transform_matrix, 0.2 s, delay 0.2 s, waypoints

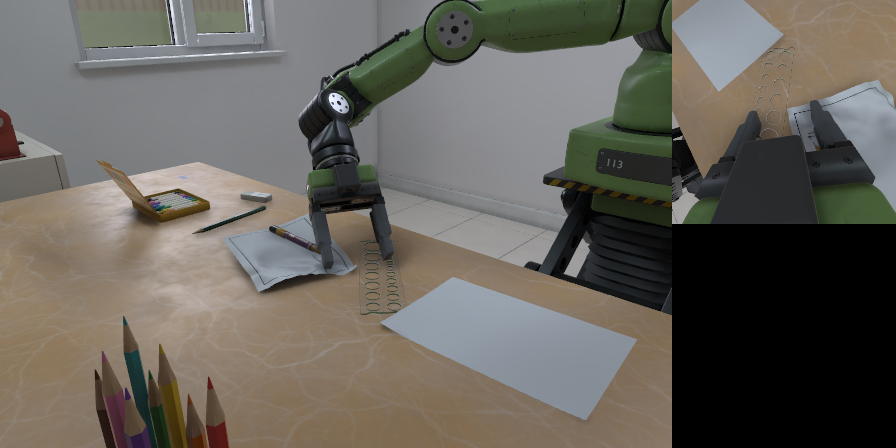R 482 -207 20, 33 62 -72, 88 -48 -1, 72. Camera 901 219 294, -62 -69 -36, -74 68 -3
matrix: 0.351 0.878 0.326 0.482 0.626 -0.479 0.616 -0.207 0.697 -0.012 -0.717 0.020; gripper: 0.072

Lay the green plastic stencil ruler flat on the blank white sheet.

matrix: 0.358 0.877 0.320 0.484 0.624 -0.480 0.616 -0.204 0.694 -0.021 -0.719 0.036
